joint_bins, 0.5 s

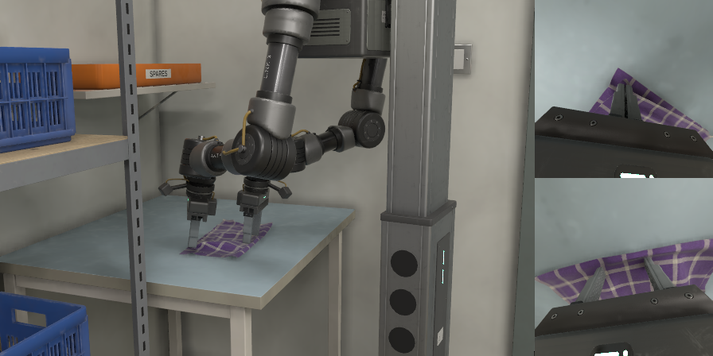R joints 3 -7 -60 77 29 -78 16, 311 59 795, 12 3 -99, -27 96 0, 69. L joints -1 16 -20 95 -43 -75 -77, 381 217 807, 18 2 -98, 61 -79 10, 2. Torso joints 945. Base. Camera -532 1389 1236, 50 -85 -18, -86 -51 -1

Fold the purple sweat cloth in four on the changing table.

128 128 128 128 128 128 128 160 124 127 131 128 149 127 148 9 128 128 128 128
